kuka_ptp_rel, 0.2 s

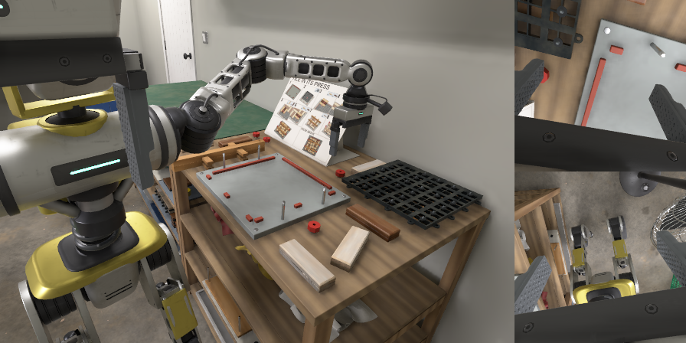R joints 152 15 -121 74 -32 101 -133, 395 -87 1258, 0 0 -100, 0 -100 0, 110. L joints 55 123 -62 88 109 -88 -39, 172 646 1023, 0 0 -100, -13 -99 0, 110. Torso joints 391. Base. Camera 603 -96 1364, -66 59 -46, 66 75 2

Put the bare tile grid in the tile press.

L: PTP_REL {A1 -3.45, A2 -9.75, A3 3.40, A4 -12.50, A5 -3.19, A6 -0.77, A7 -3.89}
